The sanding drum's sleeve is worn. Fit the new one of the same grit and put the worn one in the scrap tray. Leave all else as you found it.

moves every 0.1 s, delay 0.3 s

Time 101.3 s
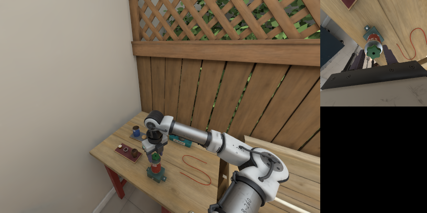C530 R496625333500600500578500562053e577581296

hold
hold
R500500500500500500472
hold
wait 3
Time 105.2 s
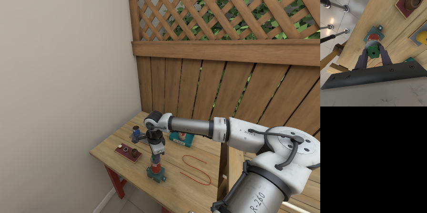C530 R496625333500600500469500595035e574554290

R500500501501500500518
hold
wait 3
R500500500500500500500
R500500500500497500500e502505501
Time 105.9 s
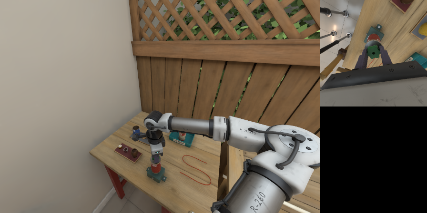C530 R496625333500600500477500597035e574553290

R500500500500484500500
R500500500500468500500
R500500500500454500500
R500500500500446500500
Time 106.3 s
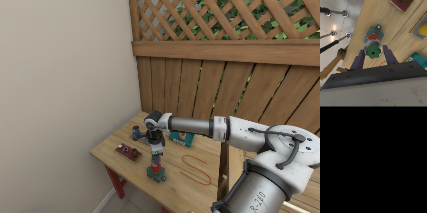C530 R496625333500600500476500597053e574554290

R500500500500442500500
R500500500500442500500e504520504
R500500500501442500500
R500501500500442500500
